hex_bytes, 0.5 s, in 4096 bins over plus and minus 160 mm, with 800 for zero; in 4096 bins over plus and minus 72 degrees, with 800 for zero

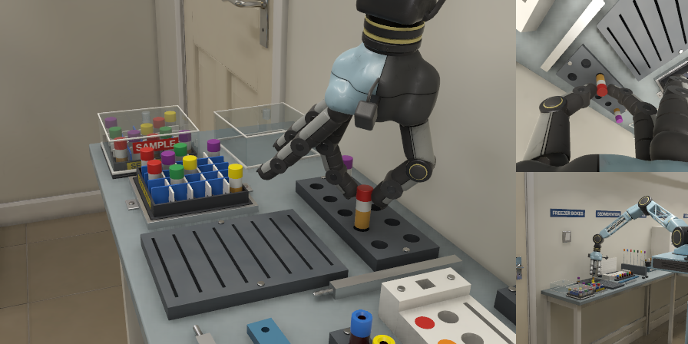R 132 295 627, -3 99 16, -91 -9 40, 15, tips 0 -20 176, 30 115 165, 0 18 178, -30 120 161. Camera 370, 1 41 91, 100 -1 0

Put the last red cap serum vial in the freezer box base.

79896A5B97F88047A0FF280080F80480078F84A80080080080077285F
